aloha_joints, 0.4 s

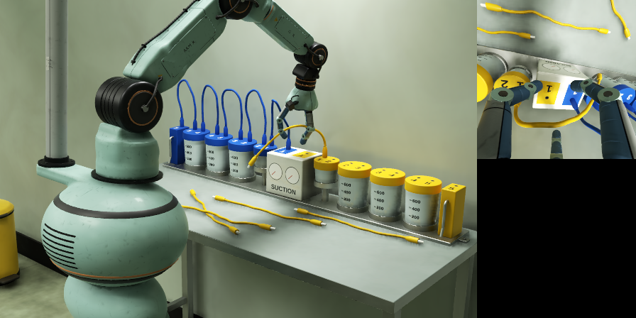R joints 8 42 77 12 58 -87, 594 -40 208, 1 17 -99, 30 94 17, 91, tips 0 -34 147, 29 17 146, -81 47 141. Torso joints 315. Base. Camera -986 -1175 676, 73 63 -27, 65 -76 0
[0.139, 0.730, 1.343, 0.217, 1.013, -1.523, 0.64, 0.000, -0.034, 0.147, 0.029, 0.017, 0.146, -0.081, 0.047, 0.141, 0.315, 0.000, 0.000, 0.000]

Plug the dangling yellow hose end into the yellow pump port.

[0.139, 0.729, 1.345, 0.217, 1.012, -1.524, 0.45, 0.000, -0.015, 0.148, 0.024, 0.014, 0.146, -0.066, 0.038, 0.148, 0.315, 0.000, 0.000, 0.000]
